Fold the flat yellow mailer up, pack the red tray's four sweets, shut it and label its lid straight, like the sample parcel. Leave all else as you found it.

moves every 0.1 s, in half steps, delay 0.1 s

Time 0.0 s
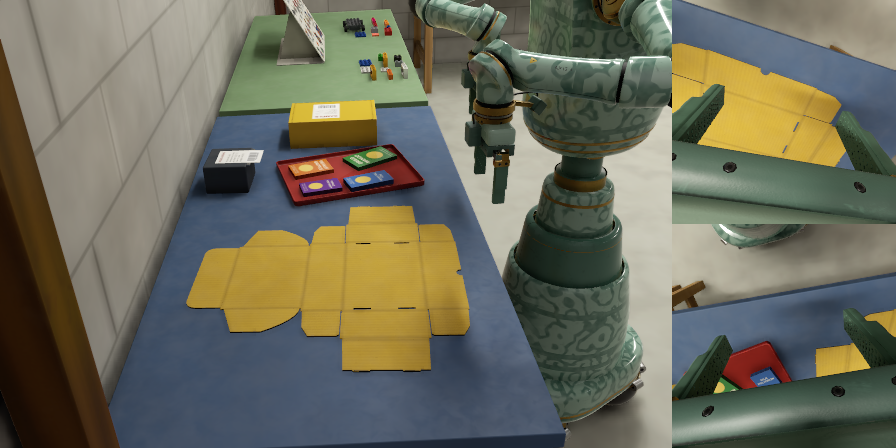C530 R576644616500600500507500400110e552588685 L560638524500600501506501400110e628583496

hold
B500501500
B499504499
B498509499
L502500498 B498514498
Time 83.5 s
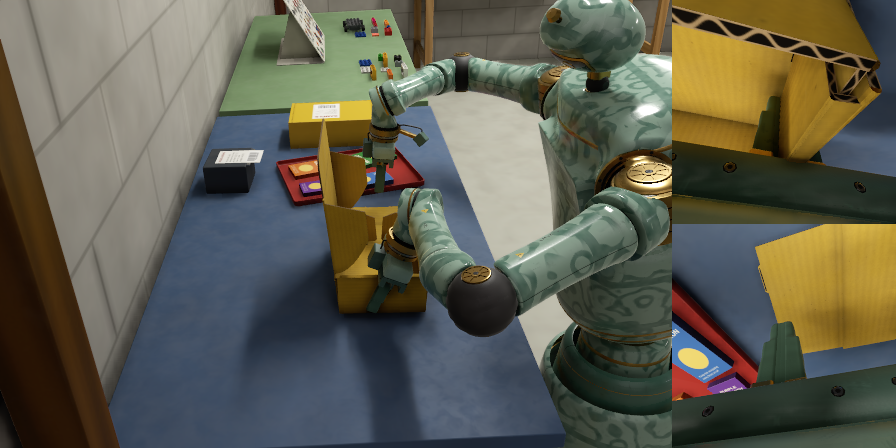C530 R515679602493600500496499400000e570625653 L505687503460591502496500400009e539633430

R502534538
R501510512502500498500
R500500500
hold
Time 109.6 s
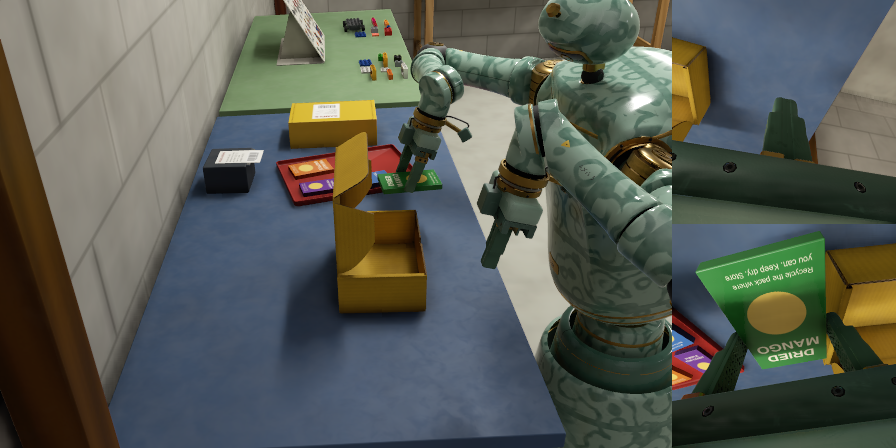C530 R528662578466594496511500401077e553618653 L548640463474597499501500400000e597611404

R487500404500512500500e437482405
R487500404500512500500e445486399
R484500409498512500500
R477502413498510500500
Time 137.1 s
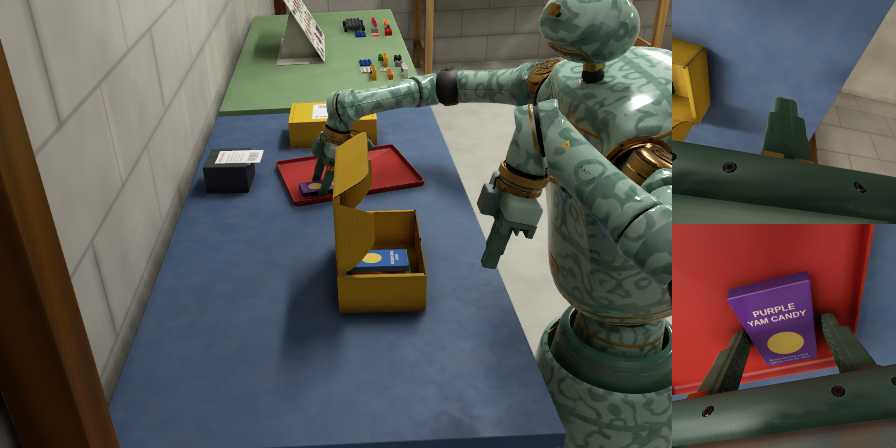C530 R479688628466594492523500403071e565637661 L548640462474597500501500400000e597611404

hold
hold
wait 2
R502498500500500500497
hold
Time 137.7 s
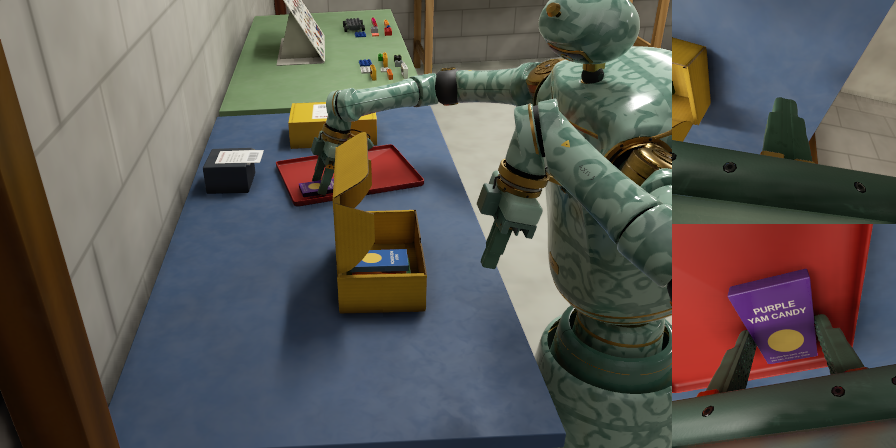C530 R479688628466594492523500403059e565637661 L548640462474597500501500400000e597611404

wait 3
R500500502500500500496
R500500502500500500509
hold
hold
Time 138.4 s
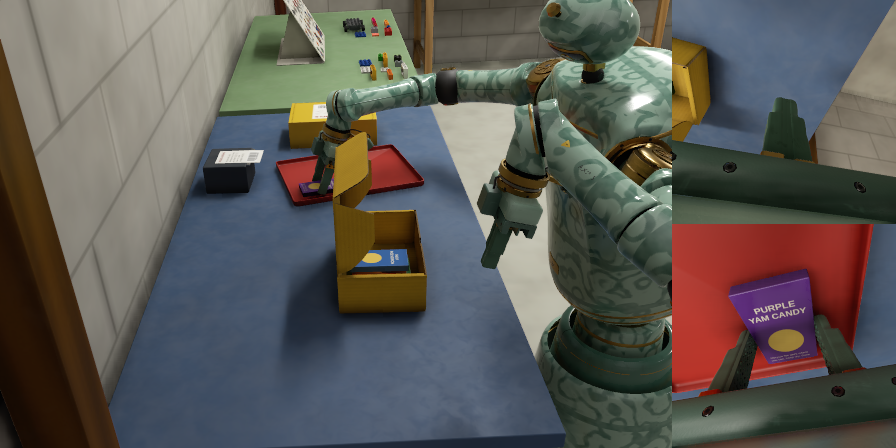C530 R479688629466594493523500403057e565637661 L548640462474597500501500400000e597611404

R504472499
R506442501
R510420500
R512412499
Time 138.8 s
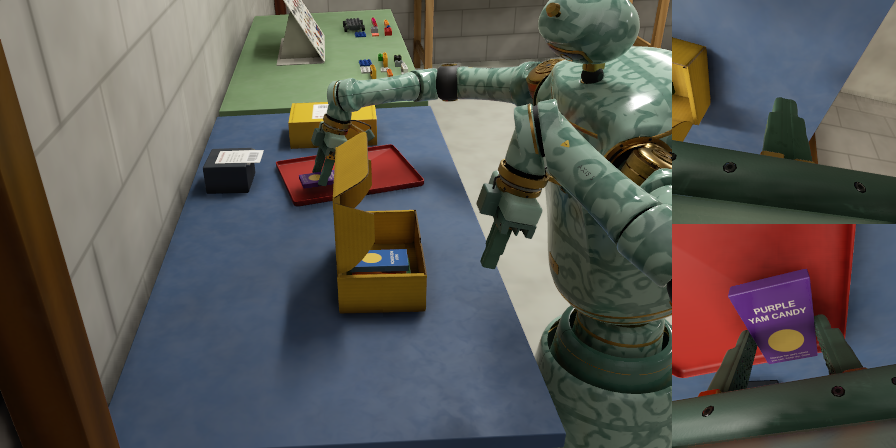C530 R480680629466594493523500403057e565634662 L548640462474597499501500400000e597611404

R519416492500502498500
R529428481
R543454464500504500500
R556476445500506500500
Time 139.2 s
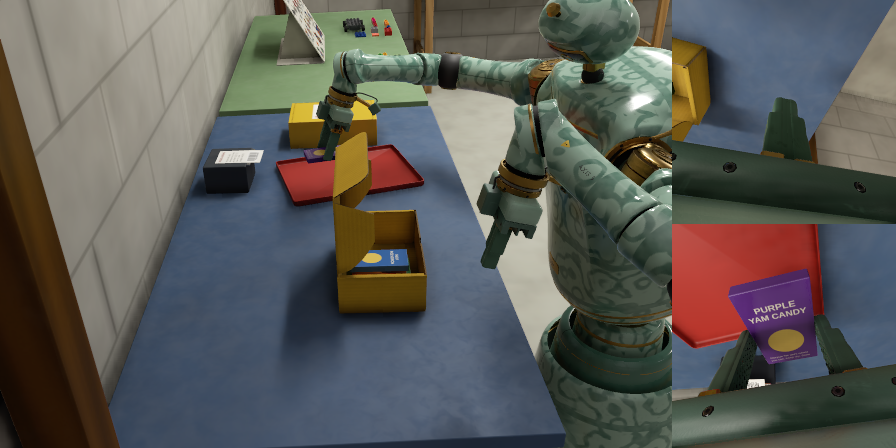C530 R485663626466594493522501402057e565627664 L548640462474597499501500400000e597611404

R563492433500508500500
R566498426498508498500
R569500424498508498500
R569500424500508498500
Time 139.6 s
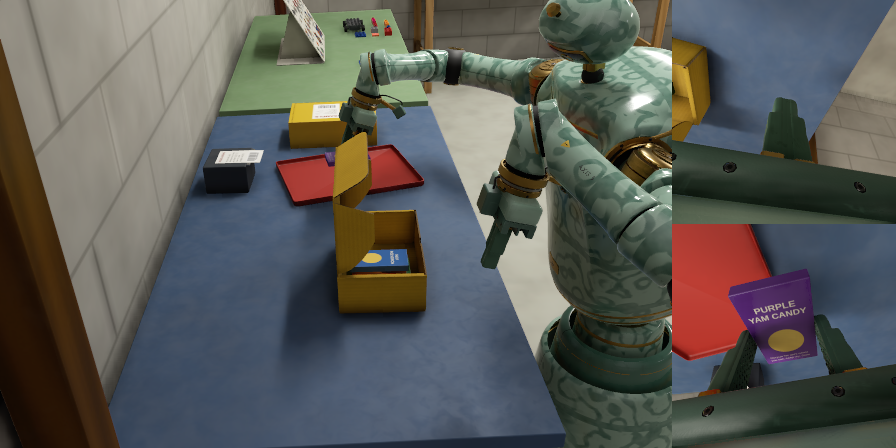C530 R499661611466594495516500401057e567625665 L548640462474597499501500400000e597611404

R569502424500506498500
R569502424500506500500
R569500424500508500500
R568500426498508498500
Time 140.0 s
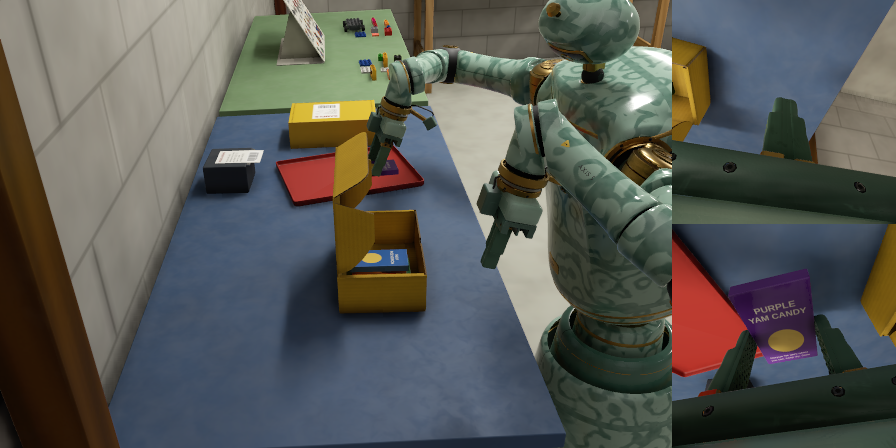C530 R514661595465594497510501401057e564623663 L548640462474597499501500400000e597611404

R570502426498508498500
R567500430500508498500
R542500456
hold
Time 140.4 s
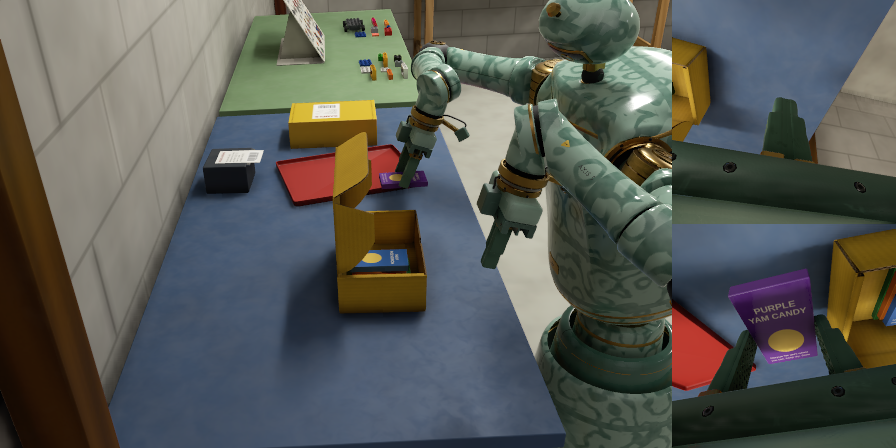C530 R528662580465594499504501400057e554618654 L548640462474597499501500400000e597611404

hold
hold
R497500458500502500500
R494500415500504500500
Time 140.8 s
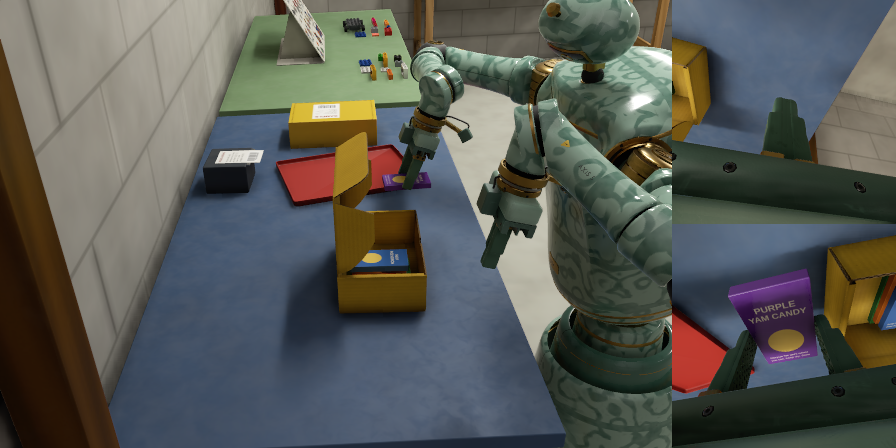C530 R528662579466594499504500400057e553617653 L548640463474597499501500400000e597611404

R492502397500506502500
R493500399498506502500e447486399
R490500406498504500500e459494405
R481502410498504500500e468500409
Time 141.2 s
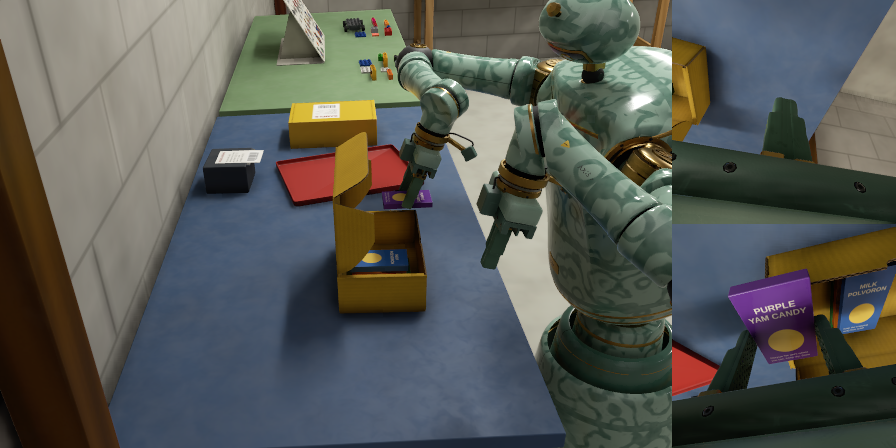C530 R527662557466594501499501400057e540613632 L548640462474597499501500400000e597611404

R458502419
R438504432
R435514445
R442528451
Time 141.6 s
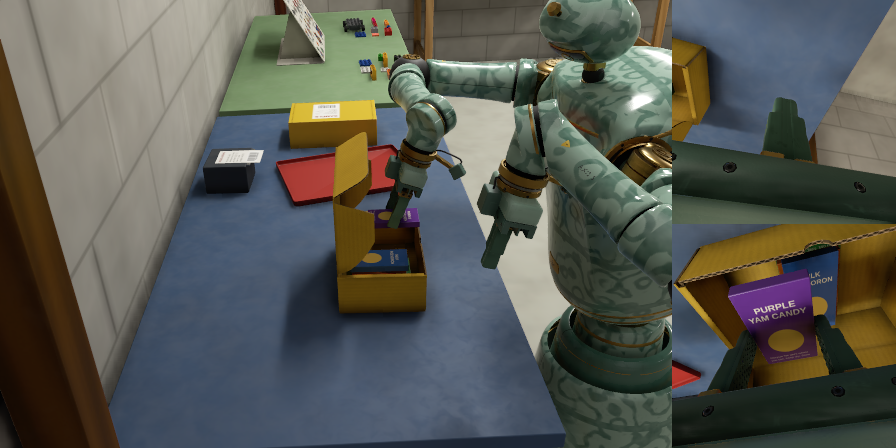C530 R517664541466594502498501400057e535614614 L548640462474597499501500400000e597611404

R465552461
R490570472e500562473
R499558486e501552487
R502536498e502532498
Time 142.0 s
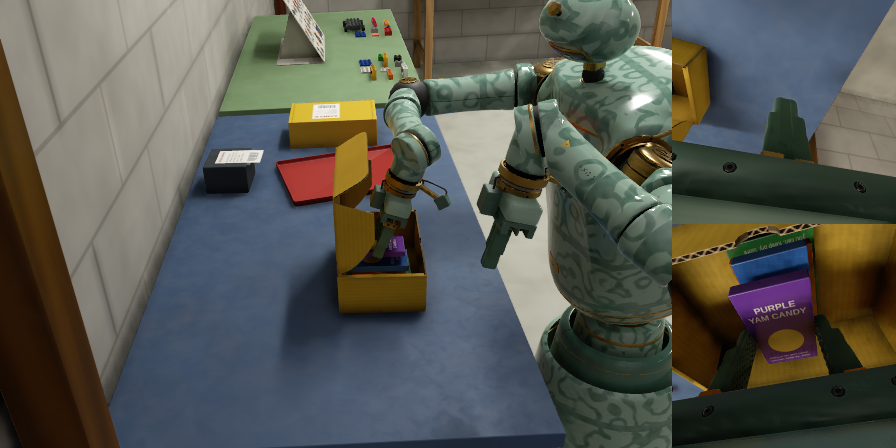C530 R510676533466594501498500400057e533624605 L548640462474597499501500400000e597611404

R502518502
hold
hold
hold
R500500500500500500520
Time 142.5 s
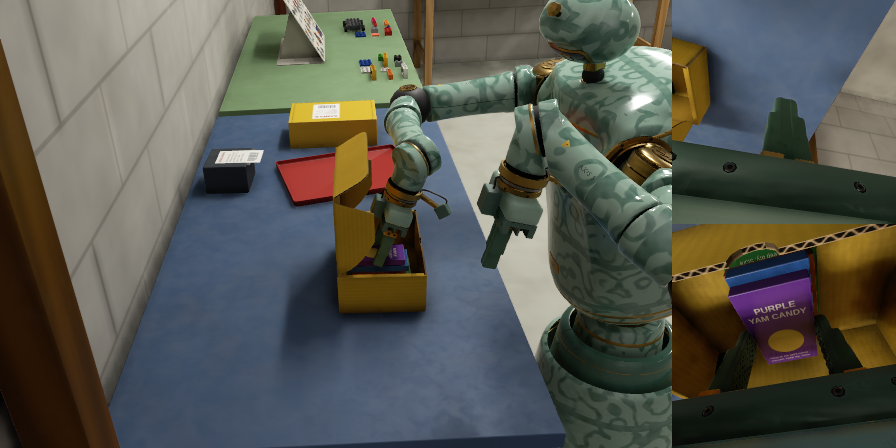C530 R510679533465594501498500400057e534628605 L548640462474597500501500400000e597611404

R502494500
R504478501502496500500
R511460504502490500497
R520444506504478499500
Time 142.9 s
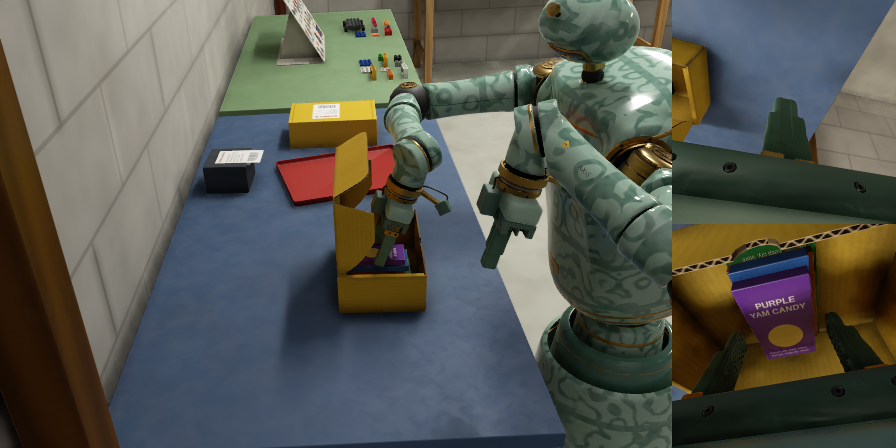C530 R511676533465594501500501400077e534627605 L548640462474597500501500400000e597611404

R528436508506468501497
R534434507506466501500
R534434507506466501500
R530430508507464503500e503464516
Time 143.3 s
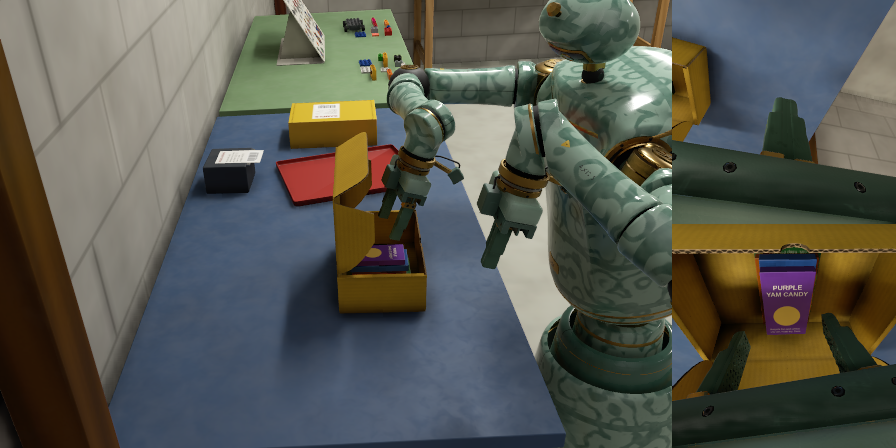C530 R517662534465594496523505403071e534618608 L548640462474597500501500400000e597611404

R528430506507462503500e505468513
R522430507507464503500e506466509
R516430507507464503500
R511430506507464503500
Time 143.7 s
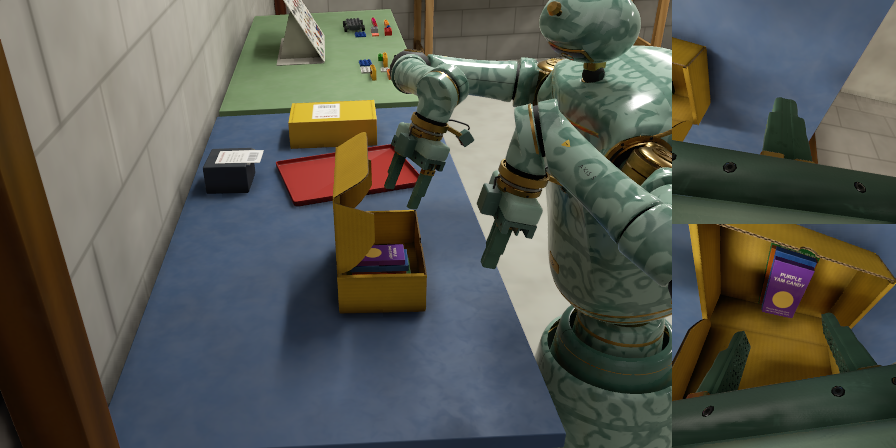C530 R523647536465593491549510413071e535610612 L548640462474597500501500400000e597611404

R510428506507464503500
R508428507507466503500
R503430505507466505500e507472503
R495430505508464507500e504482501
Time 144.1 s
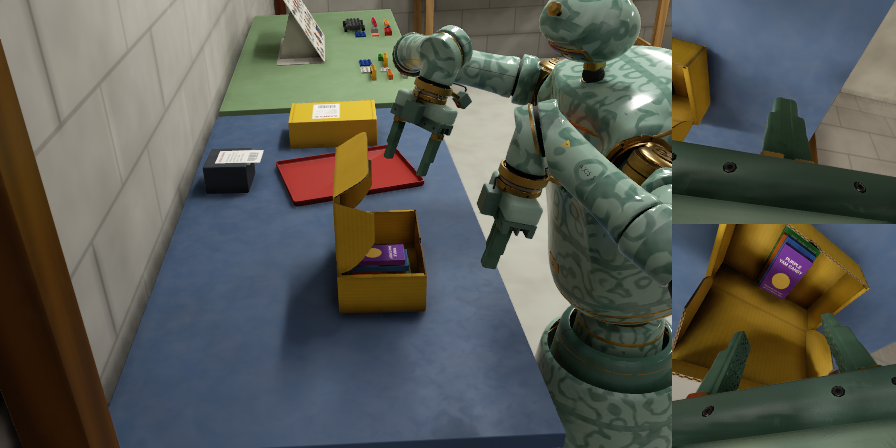C530 R524631537466593486570516431071e536602614 L548640462474597500501500400000e597611404

R487432507508464507500e504484499
R477440507508466507500
R464452506506466507500
R446472504506466507500
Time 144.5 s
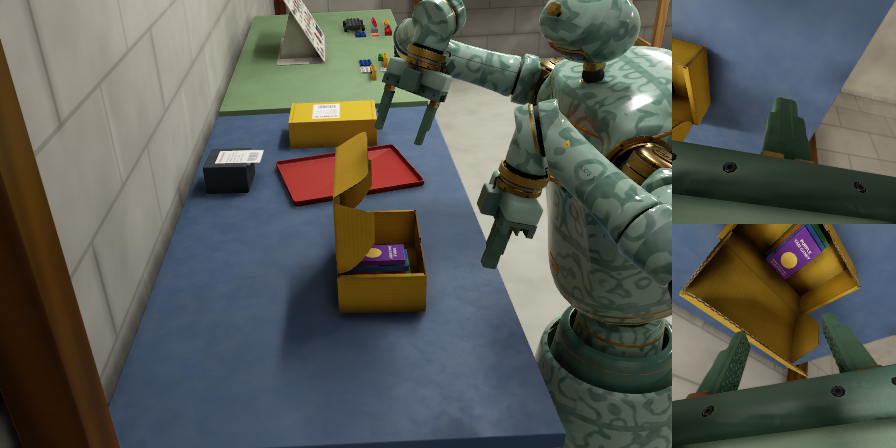C530 R520617538466592482586523454071e537598614 L548640462474597500501500400000e597611404

R431490505506466509500
R421500505506466509500
R419504503506466509500
R416506502506466511500
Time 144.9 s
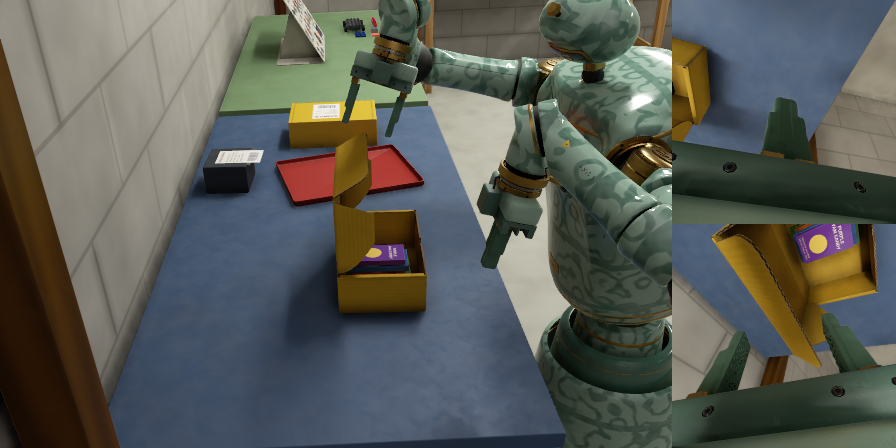C530 R505615539467591476594529479071e535605611 L548640462474597499501500400000e597611404

R423508502506468511500
R453506502504480507500
R486502501
hold
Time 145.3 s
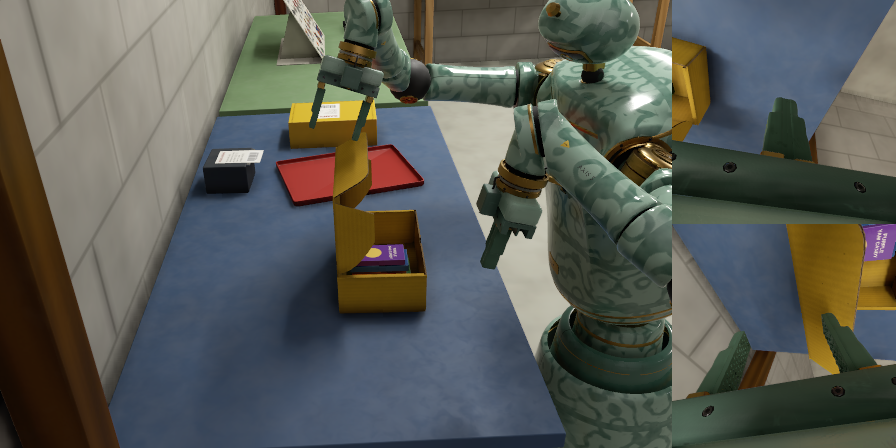C530 R492616540467590473594534498071e533613605 L548640462474597499501500400000e597611404

hold
R520524498502502500500
R540546495504502499500
R551552497505502497500
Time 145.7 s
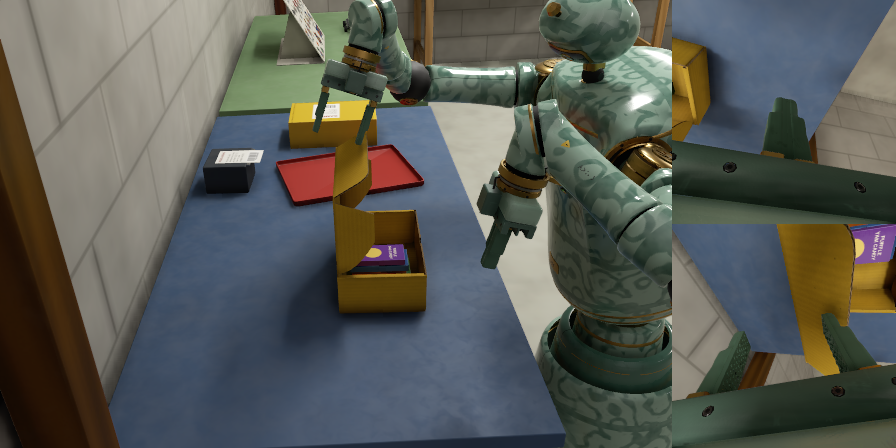C530 R495620539467591474594534498071e533615606 L548640462474597500501500400000e597611404

R554550496509504492495
R554556496512504487500
R554562496513504485493
R549564498512504487500e500514502
